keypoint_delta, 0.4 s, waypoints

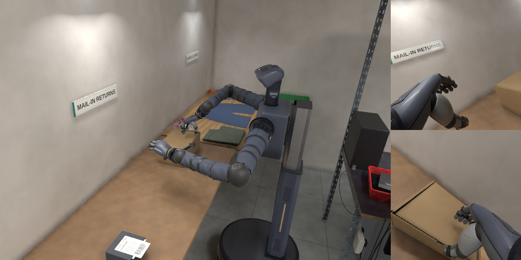R -17 771 1664, -1 100 0, -94 -1 33, 67, tips 15 6 124, 21 88 125, 4 88 125, -12 88 122, -27 87 110. L -169 723 1321, -35 71 62, 64 66 -39, 73, tips 15 -3 125, 21 -91 126, 4 -90 125, -12 -91 122, -27 -92 108. Base. Camera 1742, 1 41 91, 100 -3 0

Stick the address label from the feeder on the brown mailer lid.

R502496505493502504501500499t500502500i500498500m500499500r500500500l500500499 L507504475484494501497505490t500495500i500504500m500502500r500502500l500502501 B500500500
